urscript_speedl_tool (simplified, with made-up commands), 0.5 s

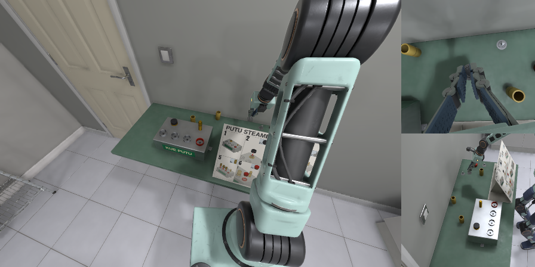R 300 519 590, 6 91 41, 99 -1 -13, 10. Camera 704, 0 76 65, 100 0 0

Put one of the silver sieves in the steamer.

speedl(in_tool([0.025, -0.207, -0.127, 0.17, 0.01, -0.38]), a=5)
rq_move(255)
